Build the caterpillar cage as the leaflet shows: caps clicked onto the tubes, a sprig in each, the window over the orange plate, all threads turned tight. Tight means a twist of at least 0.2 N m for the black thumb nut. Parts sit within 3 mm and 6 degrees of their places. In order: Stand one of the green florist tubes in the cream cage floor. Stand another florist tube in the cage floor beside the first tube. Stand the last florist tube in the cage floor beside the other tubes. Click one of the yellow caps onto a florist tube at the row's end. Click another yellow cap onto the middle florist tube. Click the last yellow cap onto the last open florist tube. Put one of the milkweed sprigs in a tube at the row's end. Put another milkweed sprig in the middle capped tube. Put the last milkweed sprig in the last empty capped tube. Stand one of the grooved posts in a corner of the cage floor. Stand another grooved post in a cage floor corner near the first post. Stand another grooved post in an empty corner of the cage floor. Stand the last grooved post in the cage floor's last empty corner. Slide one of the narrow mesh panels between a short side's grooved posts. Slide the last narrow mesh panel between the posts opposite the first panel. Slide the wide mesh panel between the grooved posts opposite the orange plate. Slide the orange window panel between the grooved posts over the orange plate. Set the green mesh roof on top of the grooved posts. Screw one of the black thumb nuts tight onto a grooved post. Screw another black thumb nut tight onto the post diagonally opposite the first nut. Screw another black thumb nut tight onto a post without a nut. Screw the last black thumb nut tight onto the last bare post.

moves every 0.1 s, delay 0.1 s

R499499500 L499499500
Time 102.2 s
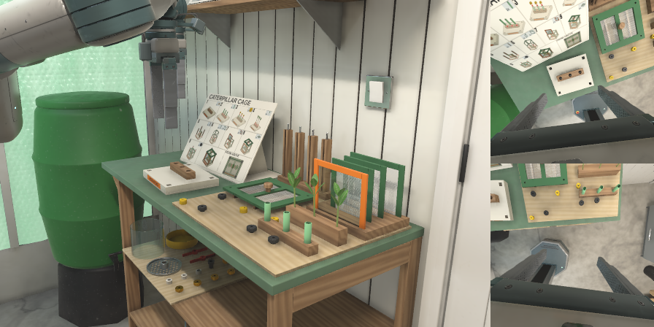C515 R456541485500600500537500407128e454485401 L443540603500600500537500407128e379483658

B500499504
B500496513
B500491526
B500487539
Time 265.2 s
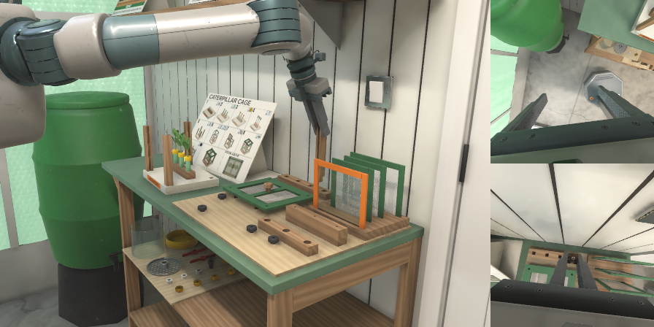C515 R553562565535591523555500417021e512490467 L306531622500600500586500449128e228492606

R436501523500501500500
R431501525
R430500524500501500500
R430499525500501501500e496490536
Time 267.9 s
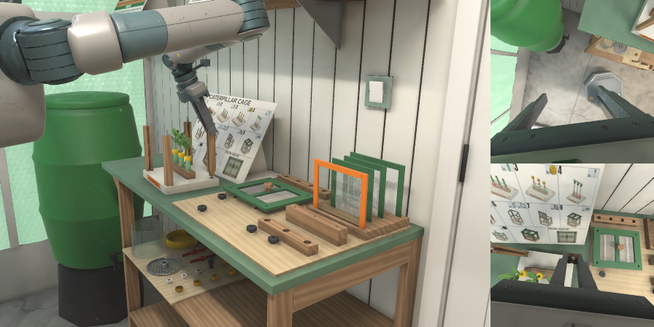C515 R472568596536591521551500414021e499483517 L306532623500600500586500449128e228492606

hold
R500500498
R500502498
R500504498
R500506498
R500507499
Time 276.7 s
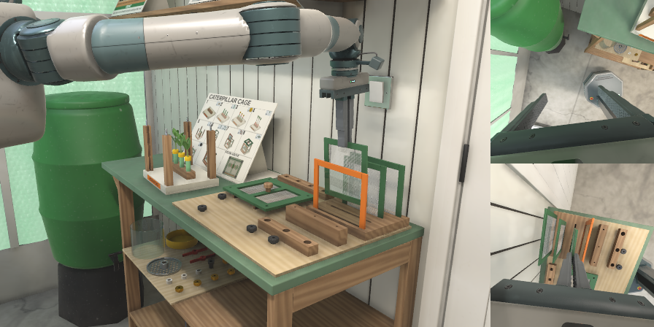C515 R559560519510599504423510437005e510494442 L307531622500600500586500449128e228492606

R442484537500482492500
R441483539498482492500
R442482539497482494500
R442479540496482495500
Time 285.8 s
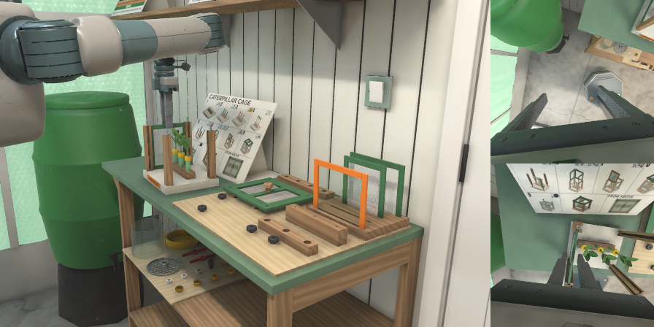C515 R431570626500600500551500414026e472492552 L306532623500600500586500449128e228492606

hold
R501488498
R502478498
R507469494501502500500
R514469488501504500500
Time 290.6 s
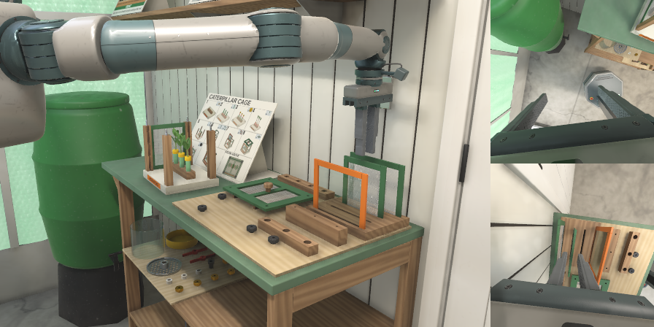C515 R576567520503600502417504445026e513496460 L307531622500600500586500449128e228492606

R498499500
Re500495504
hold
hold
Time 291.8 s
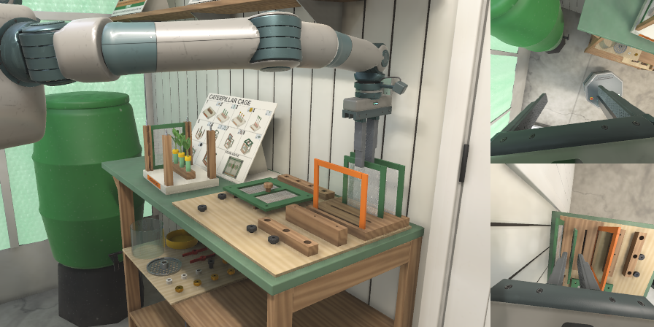C515 R577575521503600502417504445026e513498461 L307531623500600500586500449128e228493606

hold
hold
hold
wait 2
R499491499
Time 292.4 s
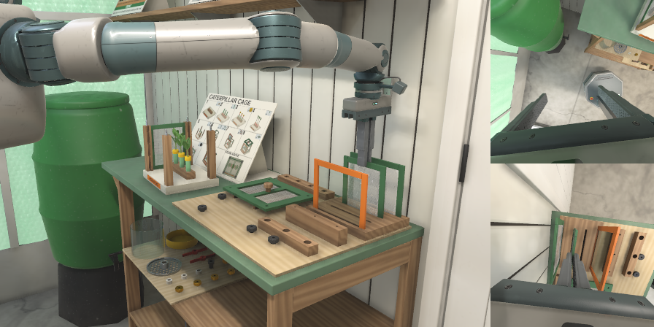C515 R577575521503600502417504445005e513498461 L306532623500600500586500449128e228493606

R499483499
R498475499
R497471499
R493470501500498499500
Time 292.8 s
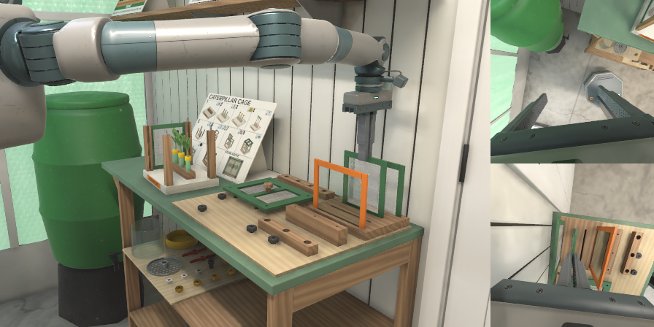C515 R576569520503600502417504445005e513496460 L307531622500600500586500449128e228493606

R487470504500496498500
R474475510501492497500
R462480516502488495500
R449486523503484494500
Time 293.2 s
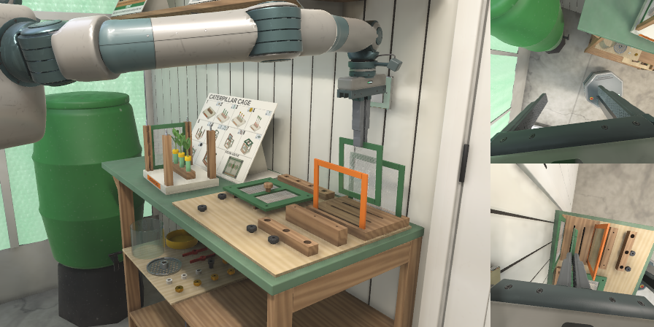C515 R570561523506600503421507439005e512494454 L307532623500600500586500449128e228493606

R441489527503480493500
R436491530503479493500
R434490531502478493500e498497490
R433487532501478494500e499492498
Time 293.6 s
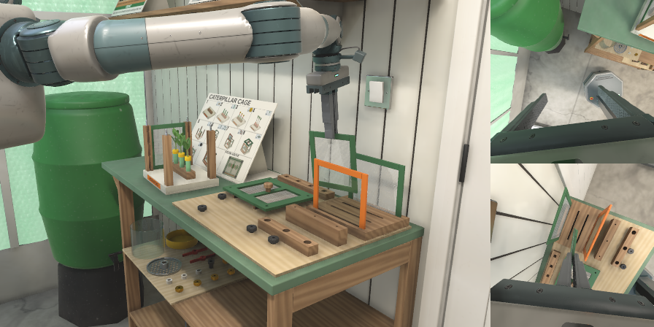C515 R551558532514599508438515423005e511494447 L306531622500600500586500449128e228493606

R433484532500477494500e501491508
R434482532499477495500e502490515
R435479532498477496500e503489523
R436478532497478497500e503485529
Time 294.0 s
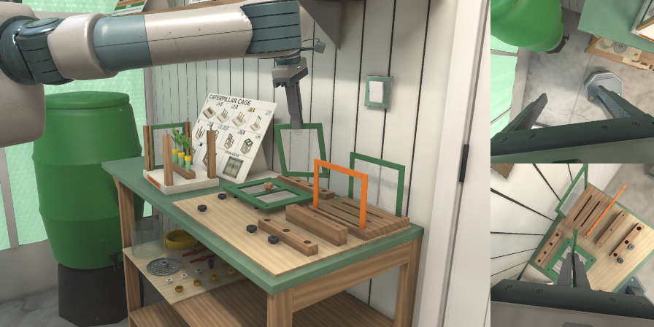C515 R530552543518598512460518410005e511491450 L306532623500600500586500449128e228492606

R436477532496478498500e502481535
R436476532496478499500
R437475532496478499500
R437474532495478500500
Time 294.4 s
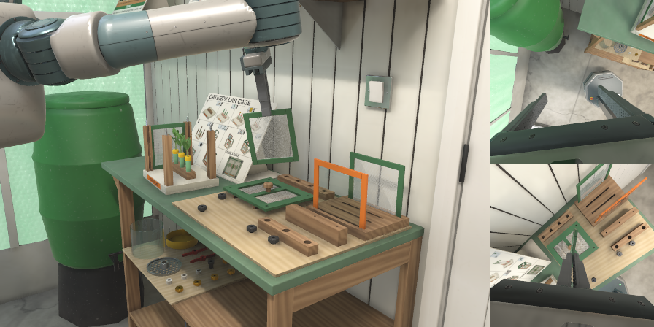C515 R510545553518598512484515403005e511485461 L306532623500600500586500449128e228492606

R438473532495478501500
R438473532494478502500e493474555
R438472533494478503500e490473556
R439471533494478503500e486472559
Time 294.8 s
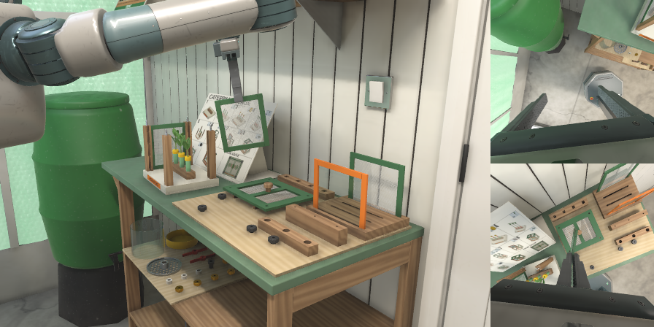C515 R490536564514599510508509401005e510477477 L306531623500600500586500449128e228492606

R440470533494479504500e483474559
R441468532495479504500e481476556
R442468531495479504500e478477555
R447470528496481503500e478480550
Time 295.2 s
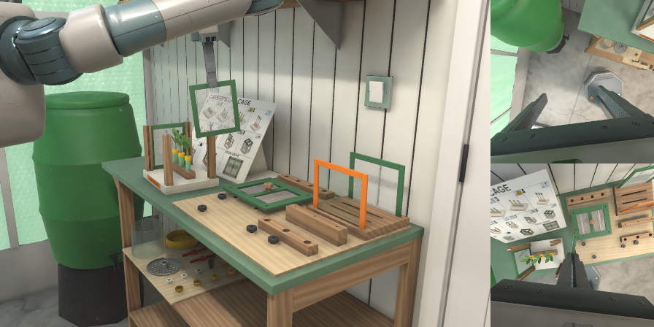C515 R471527575508599506531503405005e504468495 L306532623500600500586500449128e228492606

R453474525496483503500e478482544
R462480520497486502500
R470488515498488502500
R479500510499492502500
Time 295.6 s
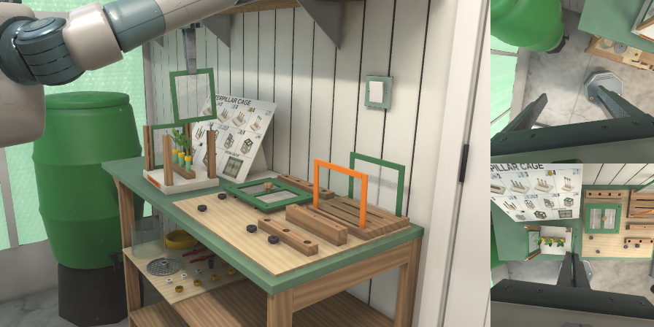C515 R457520583505600503547500412005e497463508 L306532623500600500586500449128e228492606

R486509506500495501500
R493511502
hold
hold
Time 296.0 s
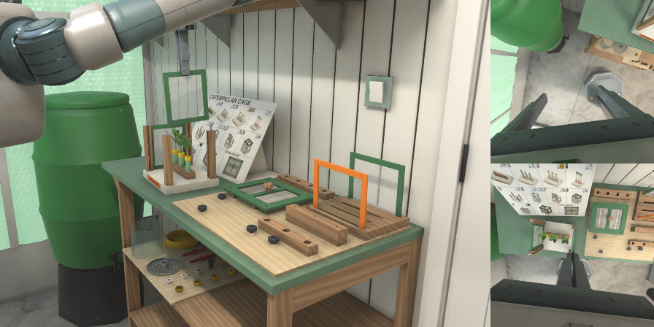C515 R453522585504600503551500414005e496464511 L306532623500600500586500449128e228492606

hold
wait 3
R502500497
R503500497
hold
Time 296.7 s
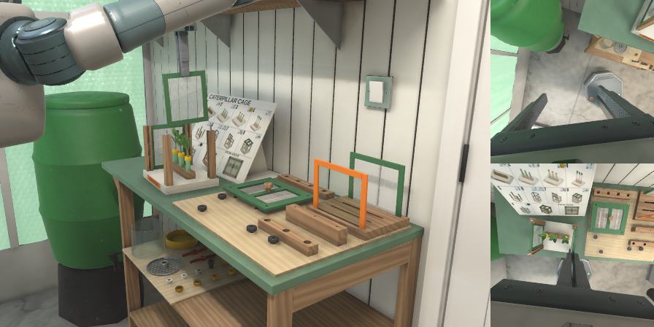C515 R453523584504600503551500414005e496465511 L306532623500600500586500449128e228492606

hold
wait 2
R500500498
R500502498
R500504498
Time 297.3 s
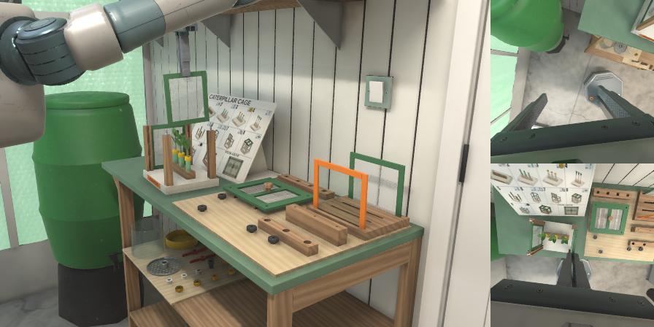C515 R454523584504600503551500414005e497465511 L306532623500600500586500449128e228492606

R500505498
R500506498
R500506498
R500507498
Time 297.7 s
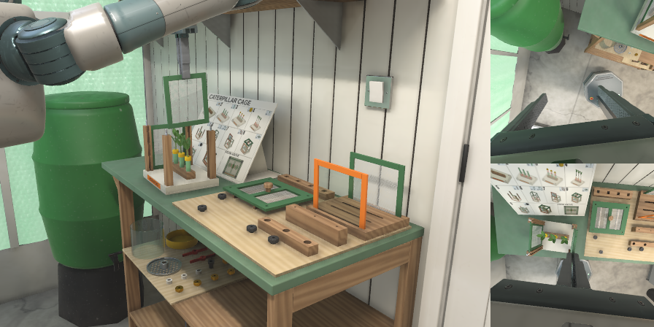C515 R454525584504600503551500414005e497466511 L306532623500600500586500449128e228492606

R501507499
R501507499
R501507499
R501507498
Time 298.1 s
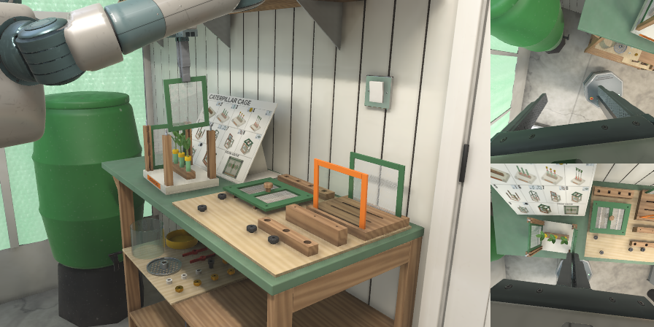C515 R454527584504600503551500414005e497467511 L306532623500600500586500449128e228492606

R500506498
R499505497
R498504497
R499505497
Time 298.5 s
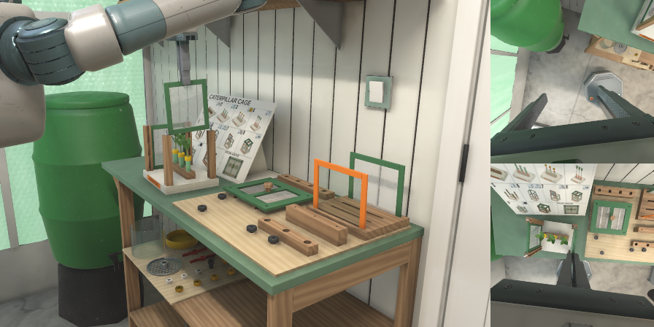C515 R454530584504600503551500414005e498468511 L306532623500600500586500449128e228492606

R500506498
R501507499
R501506499
hold
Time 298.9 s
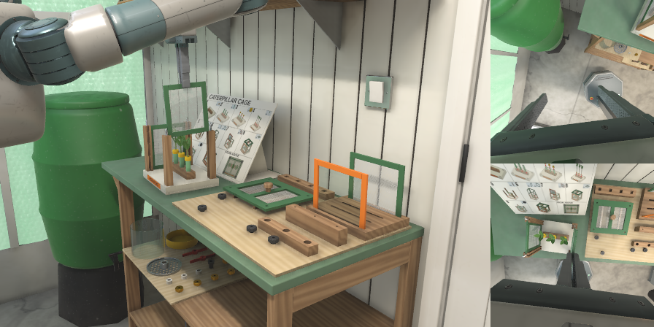C515 R454532584504600503551500414005e498470511 L306532623500600500586500449128e228492606

hold
hold
R503508500499500502500
R505517501498500504500
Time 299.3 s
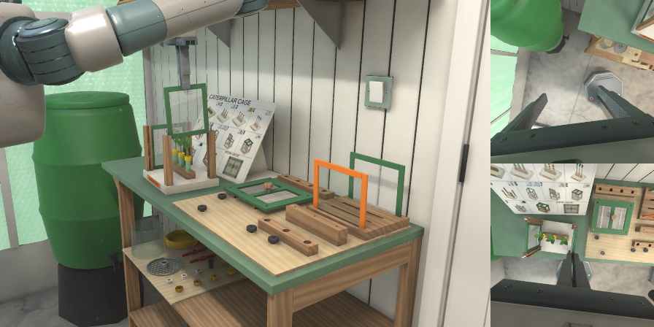C515 R454532584504600503551500414005e498470511 L306532623500600500586500449128e228492606

R506526502498500504500e504516503
R505531501498500503500e504517503
R503533500e504517503
R501534499500500501500e504519503
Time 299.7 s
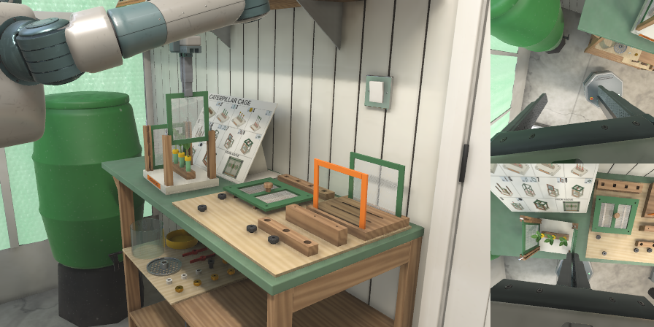C515 R455541585500600500551500414005e500475512 L306532623500600500586500449128e228492606

R501534498e504520503
R500535498e503520504
R501535499e502519505
R500535499
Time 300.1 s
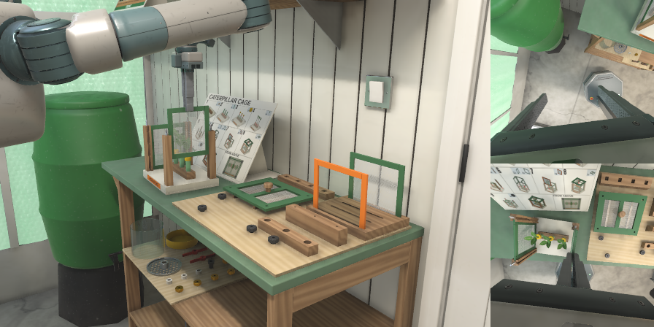C515 R455552585500600500551500414005e501481513 L306532623500600500586500449128e228492606

R500535499
R500534498
R500532498
R500527498
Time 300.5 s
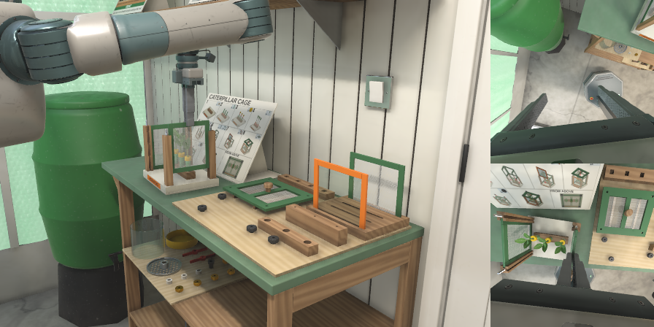C515 R455564585500600500551500414005e502487514 L306532623500600500586500449128e228492606

R500518498
hold
hold
R500500499
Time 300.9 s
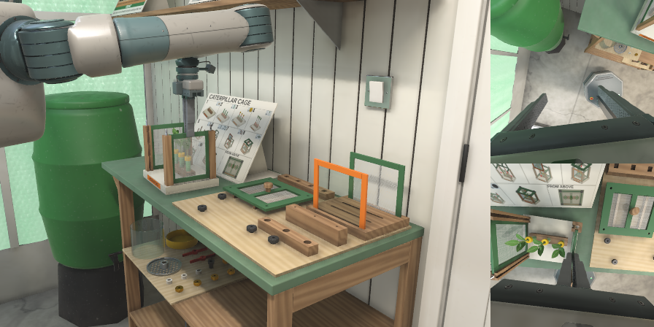C515 R455570585500600500551500414005e502490514 L306532623500600500586500449128e228492606

hold
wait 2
R501499499500500500521
hold
hold
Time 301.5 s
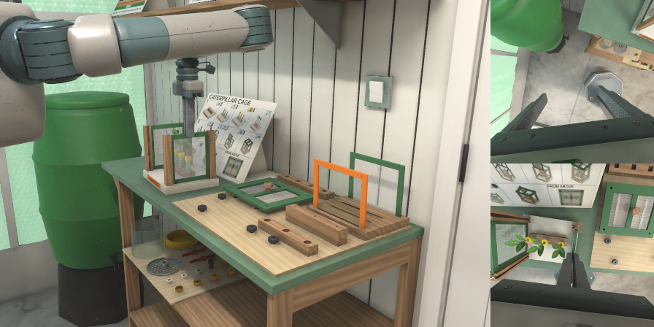C515 R455570585500600500551500414022e502490514 L306532623500600500586500449128e228492606

R500499498
hold
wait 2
R500489499
R501480498
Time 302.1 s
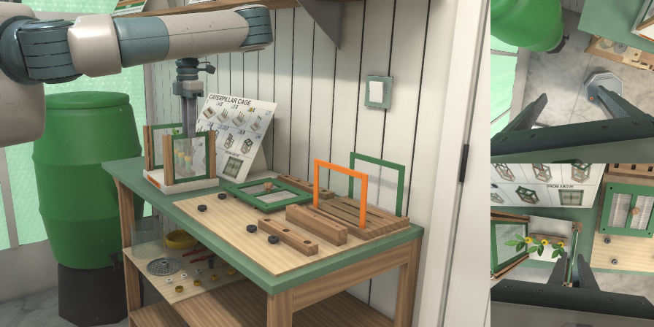C515 R455570585500600500551500414026e502490514 L306532623500600500586500449128e228492606

R505472496501501500500
R512473492501504500500
R524478487501508500500e508488477
R537486481502512500500
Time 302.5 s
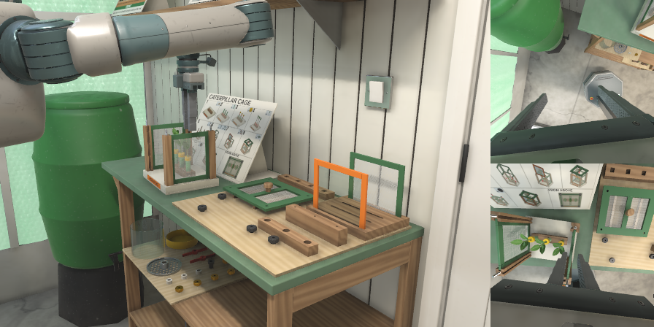C515 R457562584500600501549501413026e503486510 L306532623500600500586500449128e228492606

R549494475502516500500
R558499471503519501500
R562502469503521501500
R564503468503521501500e514508445
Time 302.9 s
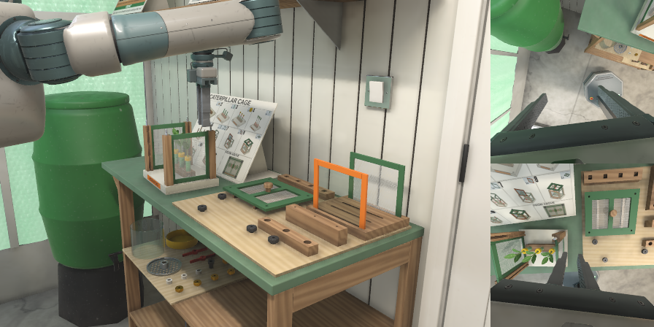C515 R473560577500600503533503406026e509487494 L306532623500600500586500449128e228492606

R564503468503521501500
R565502468504521501500
R564501468504522501500
R565500467504522501500
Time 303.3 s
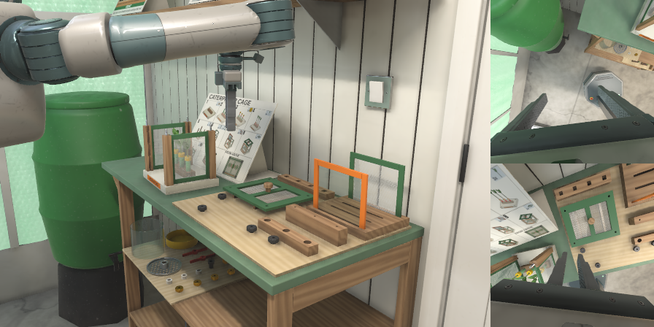C515 R494561567499600507510507401026e512490476 L306532623500600500586500449128e228492606

R564500467504522501500e502508457
R565500468503521501500e500505460
R564500468503521502500
R564501469503521502500
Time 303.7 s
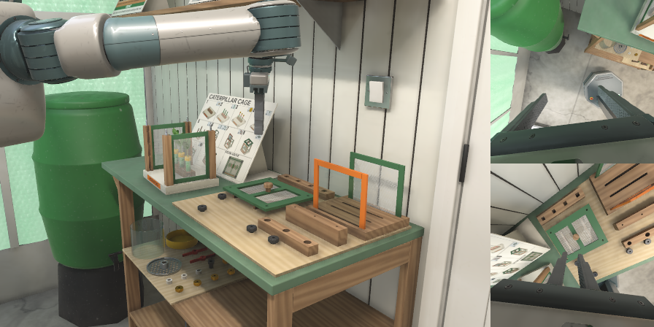C515 R515561557499599512485511402026e513492463 L306532623500600500586500449128e228492606

R564501469504522502500
R564502468504522502500
R564502468504522503500
R564503468503521503500
